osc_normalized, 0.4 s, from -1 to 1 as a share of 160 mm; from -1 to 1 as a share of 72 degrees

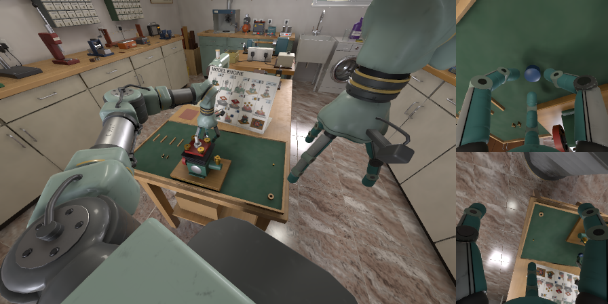R 383 -4 292, 0 0 -100, 0 100 0, 142, tips 0 -82 147, 71 41 147, -71 41 147. L 534 458 49, -2 10 -99, 24 -97 -10, 44, tips 0 30 146, 26 -15 147, -26 -15 147. Base. Head 33 44. Camera 94 47 535, 60 39 -70, 55 -84 0

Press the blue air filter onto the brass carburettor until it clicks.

[0.000, 0.000, 0.000, 0.000, 0.000, 0.000, -1.00, 0.000, 0.000, 0.000, 0.000, 0.000, 0.000, 0.000, 0.000, 0.000, 0.003, 0.003, -0.097, -0.001, 0.002, -0.006, 0.38, 0.000, 0.000, 0.000, 0.000, 0.000, 0.000, 0.000, 0.000, 0.000, 0.000, 0.000, 0.000, 0.000, 0.000]
